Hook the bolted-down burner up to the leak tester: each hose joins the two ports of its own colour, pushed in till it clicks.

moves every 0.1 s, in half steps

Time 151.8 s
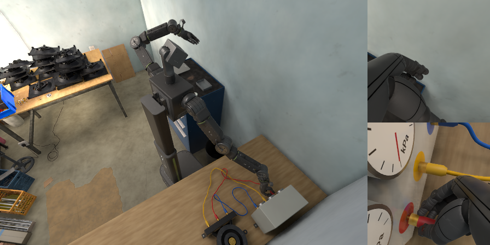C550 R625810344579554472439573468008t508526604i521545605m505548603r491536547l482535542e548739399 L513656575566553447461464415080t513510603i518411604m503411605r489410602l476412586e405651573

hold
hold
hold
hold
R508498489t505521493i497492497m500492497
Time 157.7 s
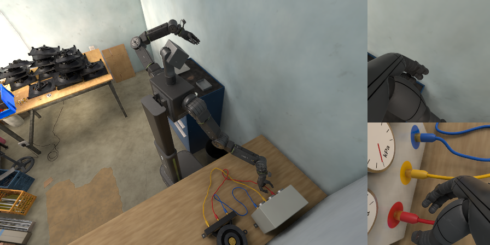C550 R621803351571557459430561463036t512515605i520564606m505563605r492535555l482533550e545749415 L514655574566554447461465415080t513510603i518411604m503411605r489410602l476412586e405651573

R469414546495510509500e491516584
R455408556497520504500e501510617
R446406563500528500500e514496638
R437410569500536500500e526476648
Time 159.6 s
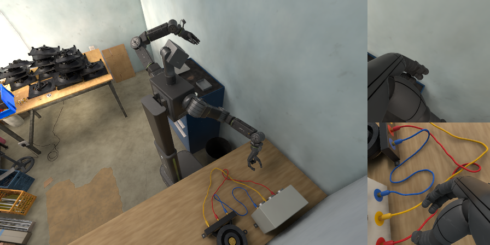C550 R600773375546558433419559496036t512515605i520563606m505563605r492534555l482532550e552737462 L514655574566554447461465415080t513510603i518411604m503411605r489410602l476412586e405652573

done
